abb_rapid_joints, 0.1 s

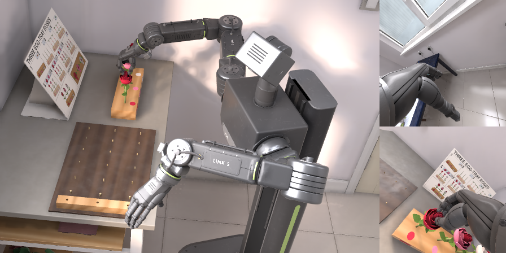R joints 81 114 -82 115 77 -54 28, 359 -554 201, 0 0 -100, 93 -38 0, 8, tips 13 29 104, 20 50 105, 6 49 105, -8 35 47, -18 35 43. L joints -18 131 32 118 93 -65 74, 484 272 352, 0 0 -100, -94 -34 0, 81, tips 13 10 103, 18 -89 104, 3 -90 105, -11 -90 102, -24 -88 86. Torso joints 688. Base. Camera 726 1116 1402, -28 -71 -65, -95 29 10
T_ROB_R: MoveAbsJ [80.6,114.3,-82.4,114.6,76.6,-53.8,28.3], vmax, fine, tool0;
T_ROB_R: g_MoveTo 8.2;
T_ROB_R: Set_thumb [13.2,28.6,104.4];
T_ROB_R: Set_index [20.2,50.1,104.9];
T_ROB_R: Set_middle [5.5,48.8,105.1];
T_ROB_R: Set_ring [-8.5,35.5,46.8];
T_ROB_R: Set_little [-18.2,34.7,42.5];
T_ROB_L: MoveAbsJ [-17.6,131.2,32.3,118.1,92.8,-65.1,73.6], vmax, fine, tool0;
T_ROB_L: g_MoveTo 80.6;
T_ROB_L: Set_thumb [12.7,10.4,103.3];
T_ROB_L: Set_index [17.7,-89.0,104.2];
T_ROB_L: Set_middle [3.3,-89.5,105.2];
T_ROB_L: Set_ring [-10.5,-90.1,102.1];
T_ROB_L: Set_little [-23.7,-87.9,85.7];
Set_torso [688.5];
Set_base [0.0,0.0,0.0];

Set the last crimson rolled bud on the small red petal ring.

T_ROB_R: MoveAbsJ [80.6,114.3,-82.4,114.5,76.5,-53.8,28.4], vmax, fine, tool0;
T_ROB_R: g_MoveTo 0.0;
T_ROB_R: Set_thumb [14.2,36.6,102.4];
T_ROB_R: Set_index [19.2,46.1,103.9];
T_ROB_R: Set_middle [5.5,44.8,104.1];
T_ROB_R: Set_ring [-8.6,35.7,46.5];
T_ROB_R: Set_little [-17.7,34.0,43.2];
Set_base [0.0,-0.1,0.0];
